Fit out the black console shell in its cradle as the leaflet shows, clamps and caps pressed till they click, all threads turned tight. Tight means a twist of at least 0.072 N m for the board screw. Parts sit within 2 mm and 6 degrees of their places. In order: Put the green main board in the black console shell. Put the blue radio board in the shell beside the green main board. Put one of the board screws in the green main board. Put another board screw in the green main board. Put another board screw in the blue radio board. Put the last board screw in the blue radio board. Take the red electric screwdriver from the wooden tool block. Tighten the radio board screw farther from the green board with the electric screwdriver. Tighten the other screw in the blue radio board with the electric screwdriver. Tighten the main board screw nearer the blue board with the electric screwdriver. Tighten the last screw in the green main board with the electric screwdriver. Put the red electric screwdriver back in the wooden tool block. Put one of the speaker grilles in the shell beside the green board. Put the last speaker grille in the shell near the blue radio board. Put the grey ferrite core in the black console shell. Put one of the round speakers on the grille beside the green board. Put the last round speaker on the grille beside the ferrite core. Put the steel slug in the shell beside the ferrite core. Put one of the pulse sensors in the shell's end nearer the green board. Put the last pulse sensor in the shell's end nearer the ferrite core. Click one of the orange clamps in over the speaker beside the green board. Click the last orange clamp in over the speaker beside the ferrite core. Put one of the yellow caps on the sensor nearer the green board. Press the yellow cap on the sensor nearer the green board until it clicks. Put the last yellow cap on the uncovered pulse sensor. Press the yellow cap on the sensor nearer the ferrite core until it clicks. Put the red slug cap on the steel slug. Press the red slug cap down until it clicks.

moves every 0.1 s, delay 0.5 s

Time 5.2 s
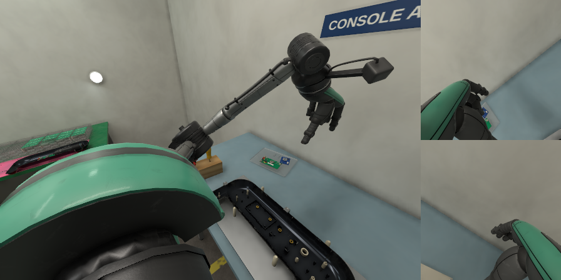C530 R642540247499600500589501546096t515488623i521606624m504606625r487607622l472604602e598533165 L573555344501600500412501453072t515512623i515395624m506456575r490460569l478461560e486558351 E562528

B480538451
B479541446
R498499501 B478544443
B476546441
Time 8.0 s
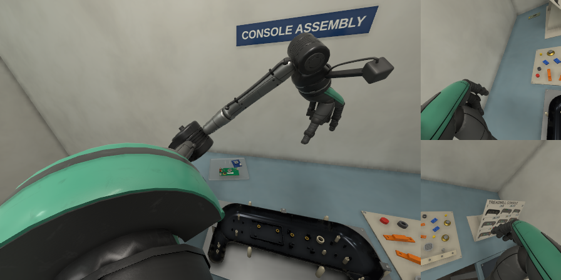C530 R642540247499600500589501546096t515488623i521606624m504606625r487607622l472604602e599533165 L573554344501600500412501453072t515512623i515395624m506456575r490460566l479461560e486558351 E562528

E442560
E439563
E457545
hold
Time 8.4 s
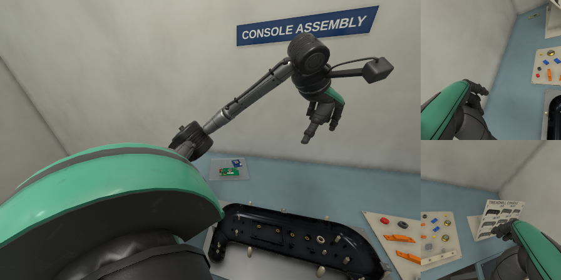C530 R642540248499600500589501546096t515488623i521606624m504606625r487607622l472604602e599533165 L573554344501600500412501453072t515512623i515395624m506456575r490460566l479461560e486558351 E562528

hold
hold
hold
hold
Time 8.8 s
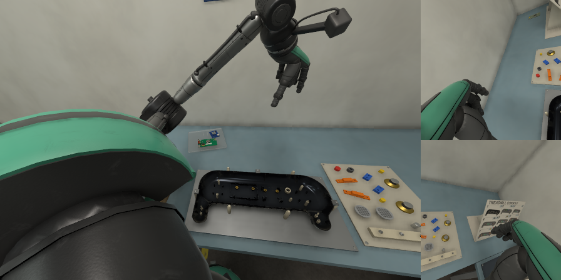C543 R637536275499600500578501562096t515488623i521606624m504606625r487607622l472604602e610529186 L550551357501600500422501437072t515512623i515395624m506456575r490460566l479461560e464554347 E551540

hold
hold
hold
hold
